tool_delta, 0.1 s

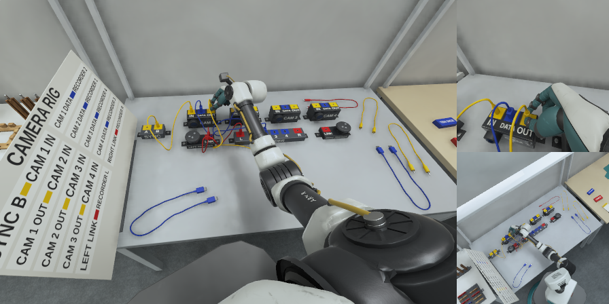R -49 541 643, -63 78 -4, -6 1 100, 0, tips 17 38 124, 21 58 126, 7 45 63, -10 43 56, -22 42 51. Base. Head -29 50. Camera 1403, 2 80 60, 100 -3 0

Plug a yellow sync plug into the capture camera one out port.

R496499506505500496500t500517493i498481492m500500500r500500500l500500500 B500500500
